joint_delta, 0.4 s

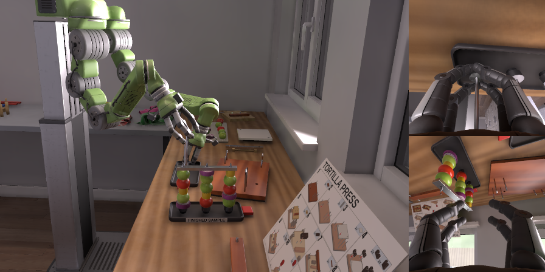R joints 38 -22 59 98 151 123 31, 474 -430 247, 59 -16 -79, 26 96 0, 44, tips 18 -30 147, 18 30 147, -18 30 146, -18 -30 147. L joints -35 34 21 32 145 130 -100, 453 -123 31, -34 -1 -94, 3 -100 0, 0, tips 22 -1 142, 18 -9 145, -18 1 141, -18 9 146. Torso joints 735. Base. Camera 537 -1549 585, -1 96 -29, 100 2 2

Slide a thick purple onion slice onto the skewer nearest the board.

R499500500500499500500501t500500500i500500500m500500500r500500500 L500502499498500498495539t497529505i500478501m500467505r500522501 B500500500
